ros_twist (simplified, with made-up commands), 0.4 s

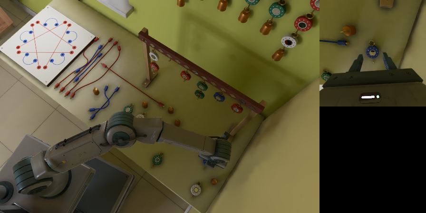R 427 -565 44, 0 1 -100, -1 -100 -1, 58. Base. Camera 188 -454 1131, 32 17 -93, 45 -90 -1

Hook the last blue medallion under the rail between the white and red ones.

twist: {linear: {x: -0.002, y: 0.001, z: -0.064}, angular: {x: 0.00, y: 0.00, z: 0.01}}
gripper: {position: 0.058}
cmd_vel: {linear: {x: 0.000, y: 0.000}, angular: {z: 0.000}}
